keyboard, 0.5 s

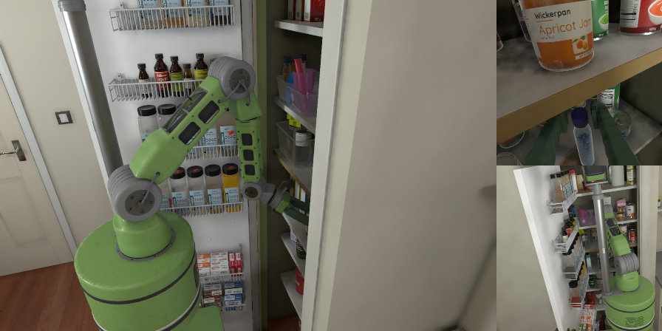R 277 731 874, 87 47 -17, -19 0 -98, 44. Camera 889, -1 47 88, 100 3 0

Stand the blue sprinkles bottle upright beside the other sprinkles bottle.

> s1 x41
